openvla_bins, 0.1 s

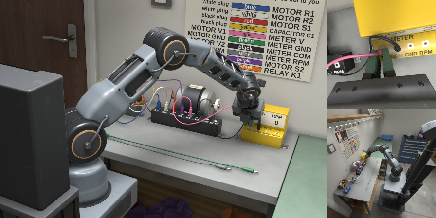R 296 39 1431, 19 58 79, 91 20 -37, 10. Base. Camera 1492, 3 -91 -41

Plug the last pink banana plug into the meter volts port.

128 131 129 128 128 128 0 128 128 128
